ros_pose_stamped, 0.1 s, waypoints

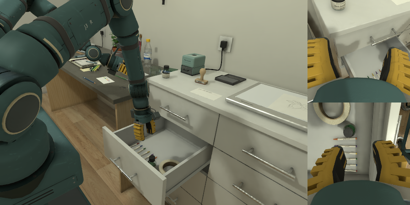R 503 -34 208, 3 -18 -98, -99 -16 -1, 42. L 618 213 400, 77 -49 -42, -54 -84 0, 71. Camera 58 -566 692, 61 67 -44, 75 -66 3
right_pose: {position: {x: 0.5035, y: -0.0337, z: 0.2084}, orientation: {x: 0.756, y: -0.647, z: 0.074, w: 0.059}}
right_gripper: {position: 0.0417}
left_pose: {position: {x: 0.6177, y: 0.2129, z: 0.3996}, orientation: {x: 0.809, y: -0.236, z: 0.517, w: 0.150}}
left_gripper: {position: 0.0707}

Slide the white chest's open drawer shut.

right_pose: {position: {x: 0.4107, y: -0.0300, z: 0.2253}, orientation: {x: 0.736, y: -0.671, z: 0.065, w: 0.056}}
right_gripper: {position: 0.0000}
left_pose: {position: {x: 0.6173, y: 0.2130, z: 0.3999}, orientation: {x: 0.806, y: -0.237, z: 0.521, w: 0.153}}
left_gripper: {position: 0.0698}
